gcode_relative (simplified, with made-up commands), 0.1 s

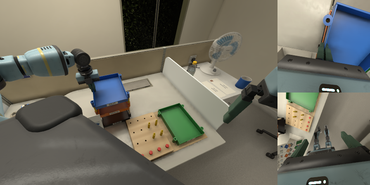R 347 -116 454, 0 0 -100, 0 -100 0, 110. L 390 537 216, 0 0 -100, 79 -61 0, 3. Base. Head 32 44. Camera 127 43 659, 61 38 -69, 53 -85 0

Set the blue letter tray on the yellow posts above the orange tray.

T2 G91 G1 X0.1 Y-0.6 Z-0.7 A0.5 B0.1 C-0.1 S15.7
